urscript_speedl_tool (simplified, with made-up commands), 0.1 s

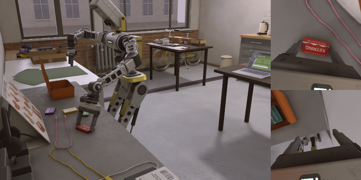R -543 392 1922, -12 99 -7, -38 1 92, 110. L -270 544 1079, -27 88 -38, -82 0 57, 89. Base. Camera 563, -1 31 95, 100 2 0

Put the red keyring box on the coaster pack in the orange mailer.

right: speedl(in_tool([0.000, 0.000, 0.000, 0.00, 0.00, 0.00]), a=5)
right: rq_move(1)
left: speedl(in_tool([0.010, 0.000, -0.018, 0.00, 0.00, 0.00]), a=5)
left: rq_move(53)
set_base([0.000, 0.000, 0.00])
